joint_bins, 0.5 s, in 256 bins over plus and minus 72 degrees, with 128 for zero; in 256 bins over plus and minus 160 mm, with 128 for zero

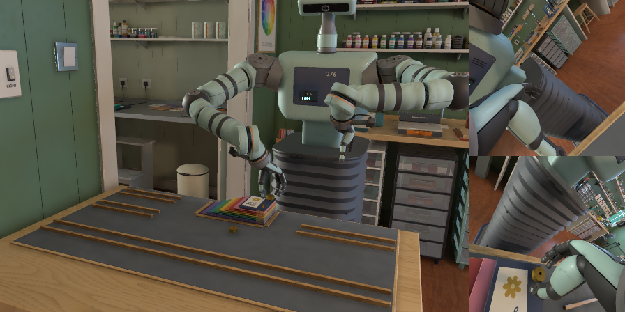R joints 66 39 -74 89 -97 89 64, 383 -70 855, 0 0 -100, -81 58 0, 38, tips 12 14 104, 20 65 105, 6 65 105. L joints 77 51 -71 109 160 -117 -67, 329 131 980, -2 -4 -100, 100 1 -2, 81, tips 13 25 94, 18 -104 95, 3 -104 96. Torso joints 276. Base. Camera 1516 287 1267, -89 -38 -24, -39 92 2

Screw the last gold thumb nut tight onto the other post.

130 130 129 131 129 129 130 118 128 128 128 128 128 128 128 128 128 128 128 128 128 128 128 128 255 128 128 128 128 128 128 128 128 128 128 128 128 128
